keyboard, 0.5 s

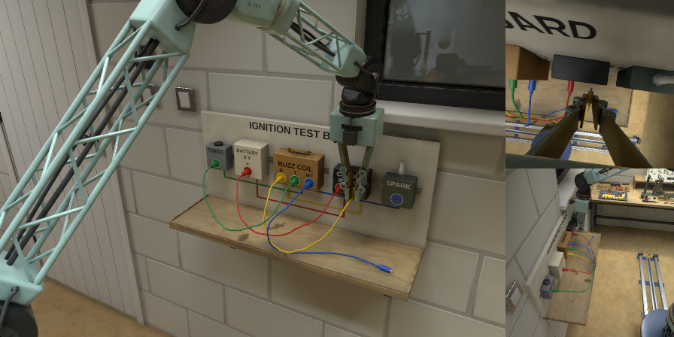R 264 522 1031, 4 100 7, 86 0 -50, 13. Camera 706, -1 39 92, 100 3 0

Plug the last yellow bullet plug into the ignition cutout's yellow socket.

> d2 r1 w7 l1 x13
